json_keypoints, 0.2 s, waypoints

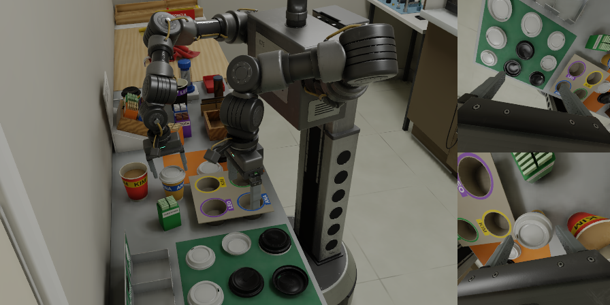R 513 42 112, -13 2 -99, 97 -22 -13, 86. L 434 416 282, 0 0 -100, 0 -100 0, 110. Base. Camera 782 1157 955, -32 -76 -57, -91 41 -3
{"right": {"points": [527.8, 39.5, 231.2, 461.5, 53.9, 119.0, 563.8, 30.7, 105.4]}, "left": {"points": [434.4, 416.1, 401.8, 434.5, 351.1, 281.8, 434.4, 481.1, 281.8]}, "base": [0.0, 0.0, 0.000]}

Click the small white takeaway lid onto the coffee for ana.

{"right": {"points": [511.2, 43.7, 242.1, 457.9, 55.5, 122.8, 561.1, 32.2, 121.3]}, "left": {"points": [434.0, 415.6, 402.0, 434.2, 350.7, 282.0, 434.1, 480.7, 282.1]}, "base": [-0.1, 0.0, 0.000]}
